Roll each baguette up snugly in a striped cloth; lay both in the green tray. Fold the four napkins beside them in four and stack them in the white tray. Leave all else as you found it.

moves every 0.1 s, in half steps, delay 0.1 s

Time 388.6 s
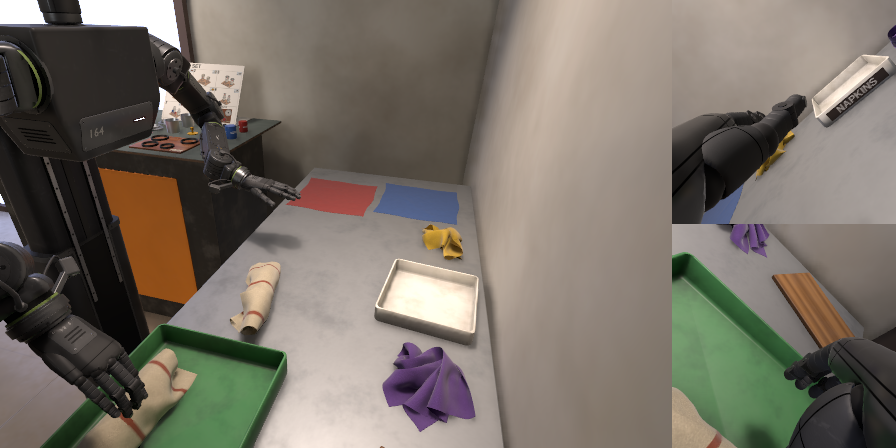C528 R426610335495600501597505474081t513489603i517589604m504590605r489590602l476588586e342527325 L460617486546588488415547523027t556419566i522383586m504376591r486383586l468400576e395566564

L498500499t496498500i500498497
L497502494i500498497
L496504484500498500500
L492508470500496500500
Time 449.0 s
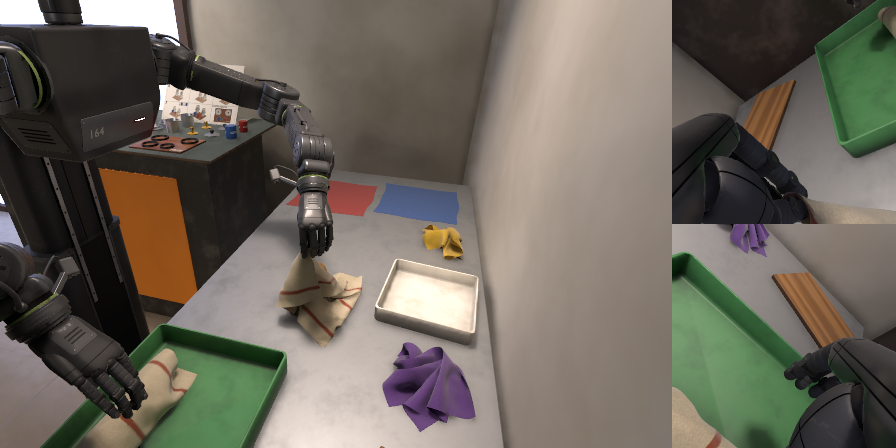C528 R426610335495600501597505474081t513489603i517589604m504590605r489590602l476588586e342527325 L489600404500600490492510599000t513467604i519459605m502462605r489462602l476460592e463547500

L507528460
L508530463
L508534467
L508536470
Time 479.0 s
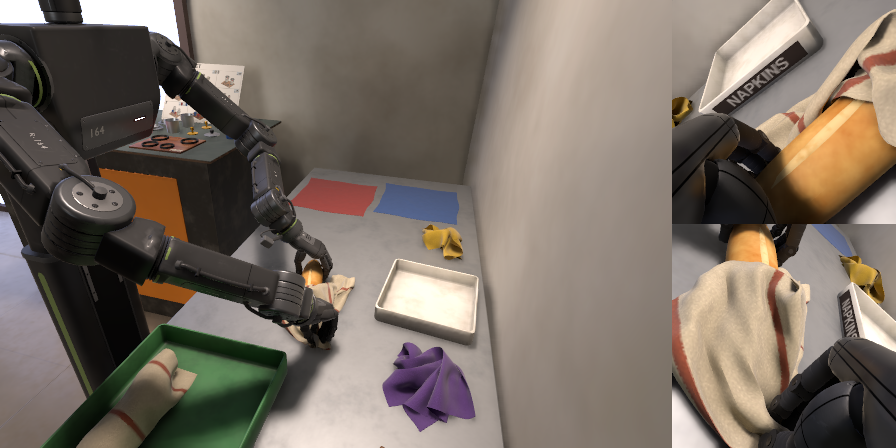C528 R493642393501600501557498582002t512527605i518541605m503541605r489538602l477540592e418560361 L489639441502600500401502511040t513488604i517434605m503438605r489439602l477440592e444576514

L502498524
L502498524
L502498524t498480496i500509499
L502500524
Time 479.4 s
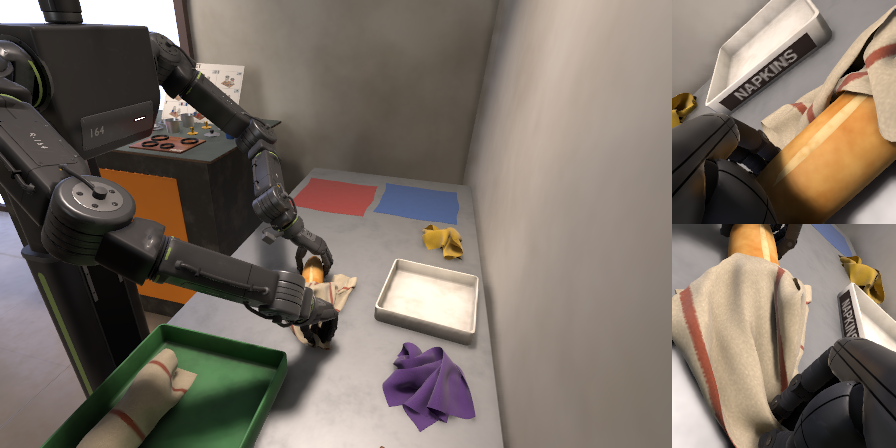C528 R493642393501600502557498582002t512527605i518541605m503541605r489538602l477540592e418560361 L490639444502600500401502511040t514488605i517433605m503438605r489439602l477440592e444575518

L501500526
L503500527
L503500527t497482496i500512498m501510497l500501500
L500498523t502490498i500509499m500507500r500501500l500506500
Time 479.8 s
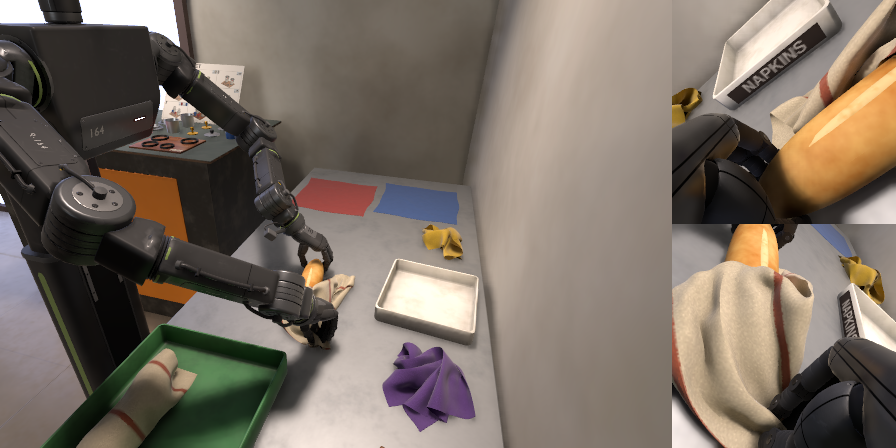C528 R493642393501600502557498582002t512528605i518542605m503541605r489538602l477540592e418560361 L490639448502600500401502511019t512473602i517440604m503444604r490441601l477440592e443574521

L500500523l500506500
L501500522t501510504i500496502m500497502r500501501l500502500
Lt500507504i500499502m500501501r500504501l500504500
Li500501501m500503501l500505500
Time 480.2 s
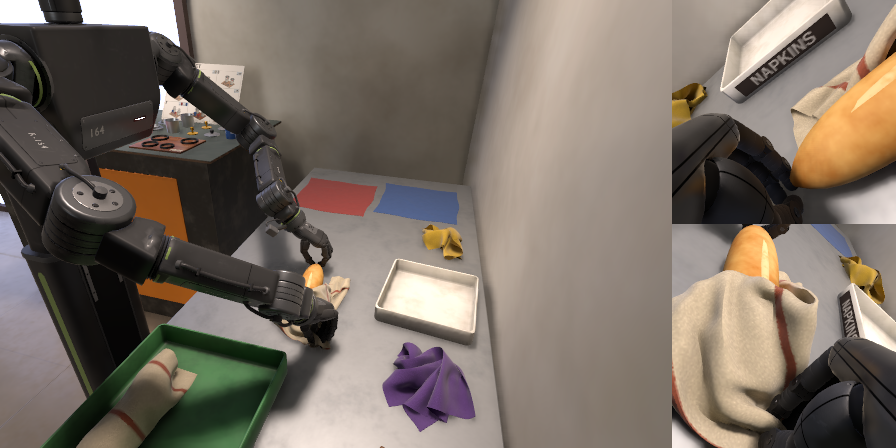C528 R492642393501600502557498582002t512528605i518542605m503541605r489538602l477540592e418560361 L490639452502600500401502511006t513467601i517447604m503450604r490441602l477445592e443574524

Lt500498501i500505500r500505500l500506500
R498500499 Lt500496500i500505500m500505500r500506500l500506500
Lt500496500i500505500m500505500r500506500l500506500
Lt500496500i500505500m500505500r500506500l501505500
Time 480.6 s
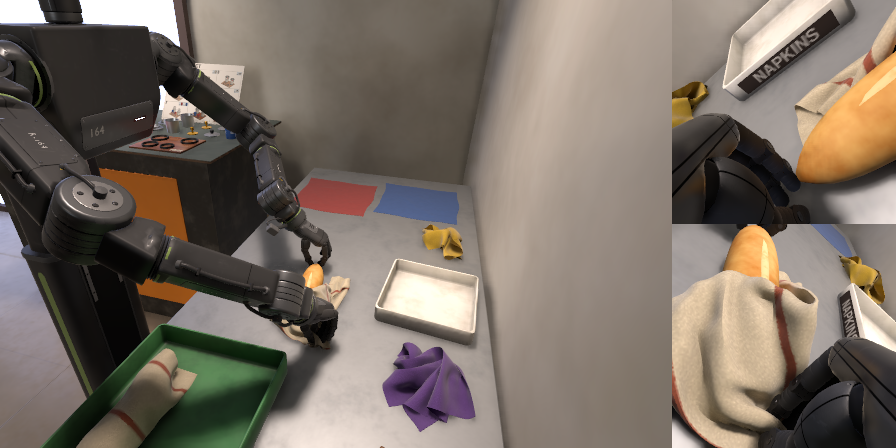C528 R492642393501600502557498582002t512528605i518542605m503541605r489538602l477540592e418560361 L491639453502600500401502511007t513471604i517449605m503453605r490447602l476451592e443573525

Lt500496500i500505500r500506500
Lt500496500i500506500r500506500
Lt500496500i500505500r500505500
Lt500493498i500505498m500502499
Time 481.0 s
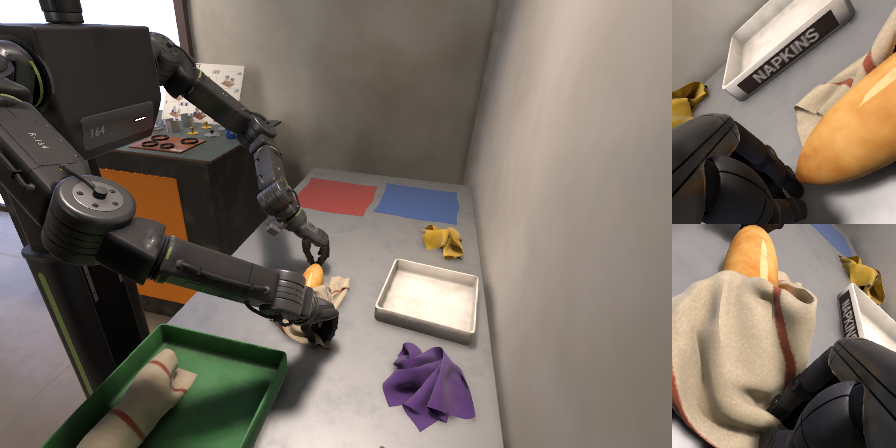C528 R493642393501600501557498582001t512528605i518542605m503542605r489538602l477540592e418560361 L491639453502600500401502511000t513466604i517455606m503458605r490455603l477456592e443573525

Lt501486494i499508496m500504498
Lt501492497i500505498m500502499
Lt501496499i500502499
hold
Lt501496499i500501500
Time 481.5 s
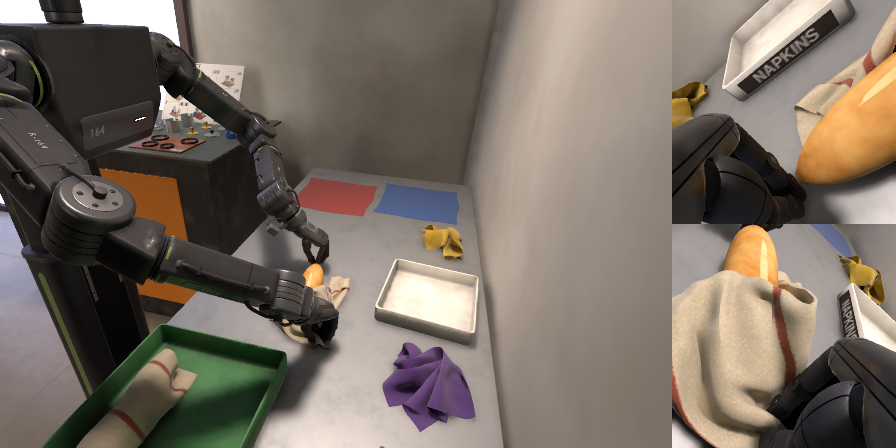C528 R493642393501600502557498582001t512528605i518542605m503542605r489538602l477540592e418560361 L491639453502600500401502511000t512466605i518459605m503459605r490458603l477456592e443573525

Lt501497499i501500500m501500500
hold
Li500501500
Lm500501500
Lt500496499
Lt500496498i499502499
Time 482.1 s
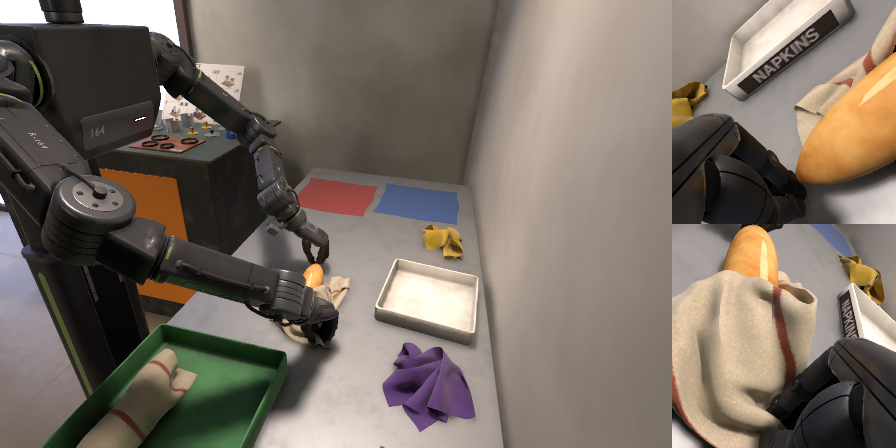C528 R493642393501600502557498582001t512528605i518542605m503542605r489538602l477540592e418560361 L491639453502600500401502511000t513465604i518457606m504459605r490458603l477456592e443573525

hold
Lt500496499
Lt500497499i500501499m500499499r500499500l499499500
L499494502t500509502i501490502m499489502r499488502l497489502
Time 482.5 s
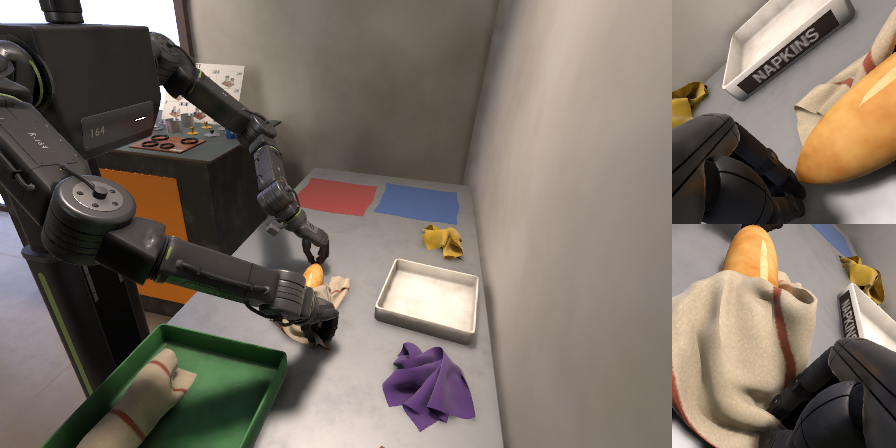C528 R493642393501600502557498582001t512528605i518542605m503542605r489538602l477540592e418560361 L491639453502600500401502511000t512465604i518457606m504459605r490458603l477456592e443573525

L498488503499500497500t500527502i501478502m499473502r499471502l497476502
L498480508499500495500t500535500i499467499m500466500r500470500l499470499
L498474508500502493500m500476498l502477496
L497468505499502490500t500514498i499485498m500487498r501489498
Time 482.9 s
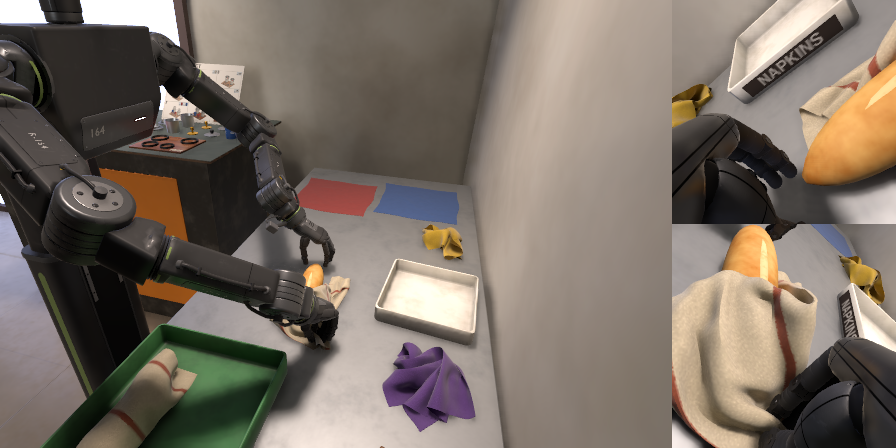C528 R493642393501600502557498582001t512528605i518542605m503542605r489538602l477540592e418560361 L491637454504600499401504511050t512492606i518430607m503429607r489429604l474429593e442573526

L495464497498502487500m500495499r500493498l502493497
L493464484499502486500r500495499
L489468471499502486500
L487470460497502485500
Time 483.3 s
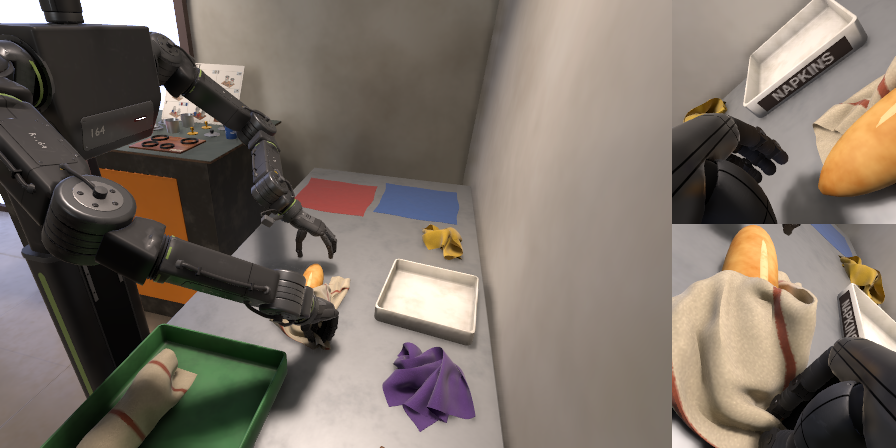C528 R493642393501600501557498582001t512528605i518542605m503542605r489538602l477540592e418560361 L490631453511599499401511512068t512501604i518420605m503421605r489420602l477421590e442572528

L486472452497500485500
L486474450497500485500e505510464
L485474447497502485500e507510460
L485476447497502485500
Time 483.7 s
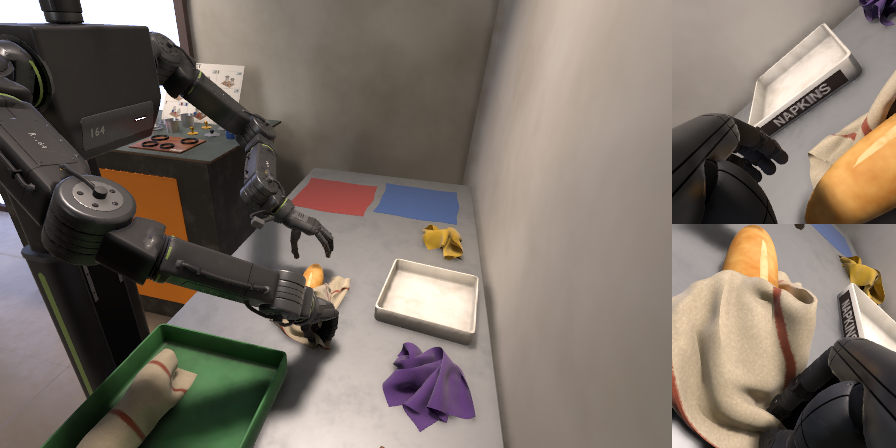C528 R493642393501600501557498582001t512528605i518542605m503542605r489538602l477540592e418560361 L488627445520598497403520512068t512501604i518420605m503421605r489420602l477421590e442574524

L484480449498502487500
L486486452500500488500
L488496453499500490500
L490506454
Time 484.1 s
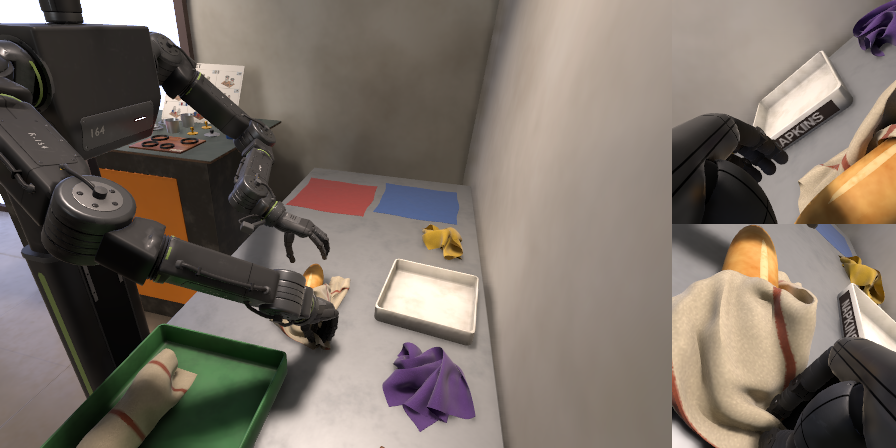C528 R493642393501600502557498582001t512528605i518542605m503542605r489538602l477540592e418560361 L486623437527596497405527513068t512501604i518420605m503421605r489420602l477421590e443576517

L490514457
L493518461
L494522466
L496526472e499506467
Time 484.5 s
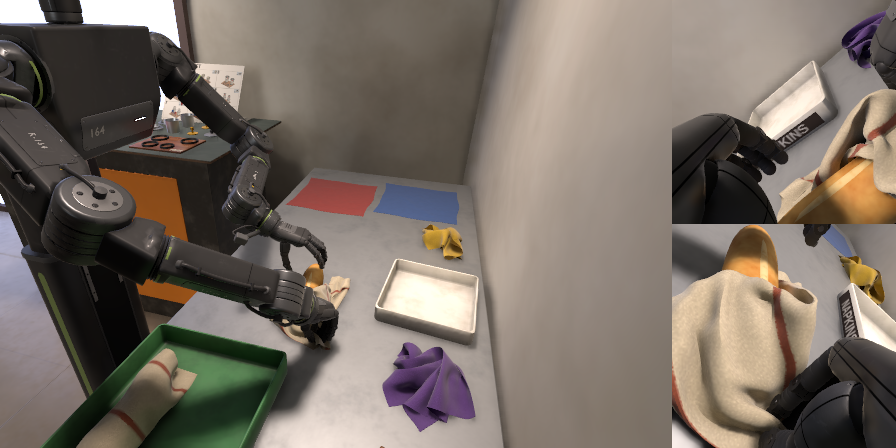C528 R493642393501600502557498582001t512528605i518542605m503542605r489538602l477540592e418560361 L485626430529596496405529513068t512501604i518420605m503421605r489420602l477421590e442579510

L499528478
L504528486
L505530491
L508532495
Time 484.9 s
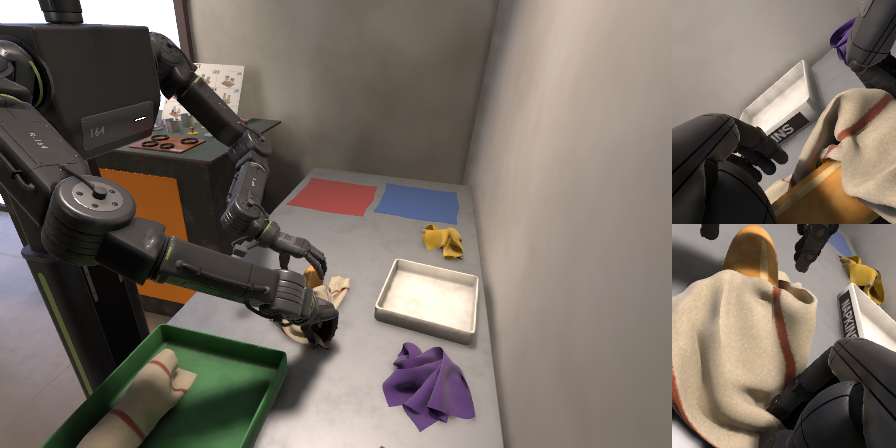C528 R493642393501600502557498582001t512528605i518542605m503542605r489538602l477540592e418560361 L486631426529596496405529513068t512501604i518420605m503421605r489420602l477421590e441580505

L506532497
L505530499
L504526500
L504518500
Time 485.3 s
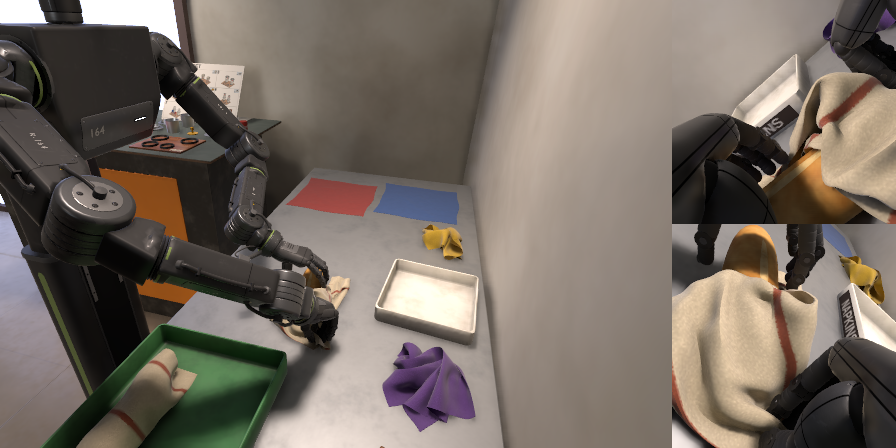C528 R493642393501600502557498582001t512528605i518542605m503542605r489538602l477540592e418560361 L487636425529596496405529513068t512501604i518420605m503421605r489420602l477421590e440581503

L503512499
hold
hold
hold
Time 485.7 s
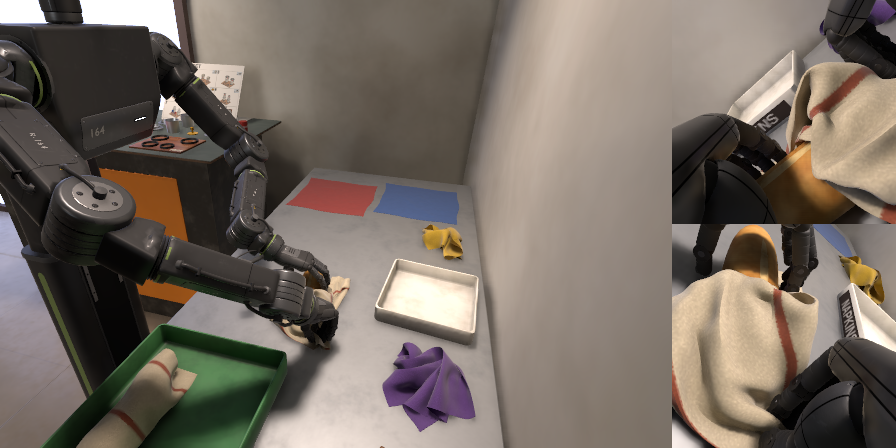C528 R493642393501600502557498582001t512528605i518542605m503542605r489538602l477540592e418560361 L487638425529596496405529513068t512501604i518420605m503421605r489420602l477421590e440582502

hold
Rt504528488i498487494m501493496 Lt500495500i500503500m500504500r500504500l500505501
Rt505536482i498482491m501490495 Lt500494500i500504500m500505500r500505500l500506501
Rt505536481 Lt500494500i500504500m500505500r500505500l500505501
Ri497482490m500489494 Lt500494500i500504500m500505500r500505500l499502499
R497502501t505536480i498481490 Lt500494500i500504500m500505500r500505500l499495499
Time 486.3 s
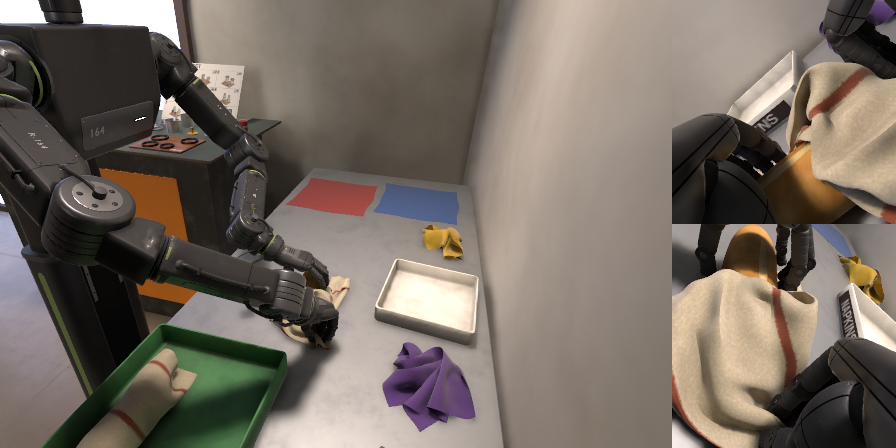C528 R493641393501600502557498582001t512529605i518542606m505542606r489538602l477540592e418560361 L488638425529596496405529513059t512496604i517424605m503425605r489424602l478429593e440582502

Lt500495500i500504500m500505500r500505500
Lt501500500i500505500m500499500r501500500
Lm500499500r500499500
Li500505500
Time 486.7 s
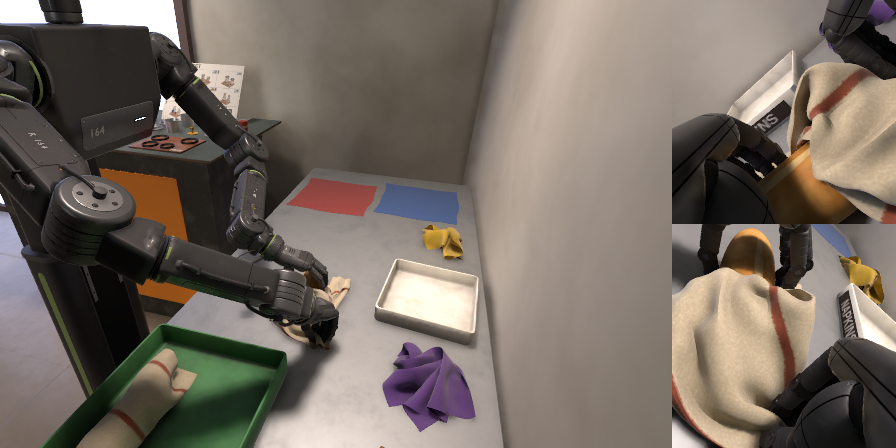C528 R493641393501600502557498582000t512529605i518542605m505542606r489538602l477540592e418560361 L488638425529596496405529513054t512494604i517427605m503428605r489428602l477425592e440582502

Lt500499500
hold
Li500505500
hold
hold
